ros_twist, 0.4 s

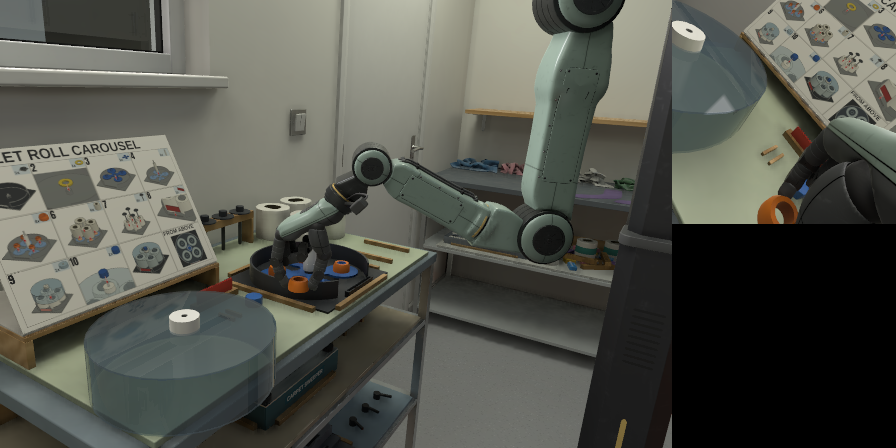R 446 259 965, 0 1 -100, 89 46 0, 19, tips 20 30 148, 20 82 149, 8 53 77, -14 50 69. Base. Camera -119 988 1342, 53 -80 -27, -82 -56 5

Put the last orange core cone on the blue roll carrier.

twist: {linear: {x: 0.062, y: -0.153, z: 0.044}, angular: {x: -0.01, y: 0.00, z: 0.70}}
gripper: {position: 0.004}
thumb: {thumb_x: 0.000, thumb_y: 0.000, thumb_z: 0.000}
index: {index_x: 0.000, index_y: 0.000, index_z: 0.000}
middle: {middle_x: 0.000, middle_y: 0.003, middle_z: -0.002}
ring: {ring_x: 0.000, ring_y: 0.007, ring_z: -0.005}
cmd_vel: {linear: {x: 0.000, y: 0.000}, angular: {z: 0.000}}
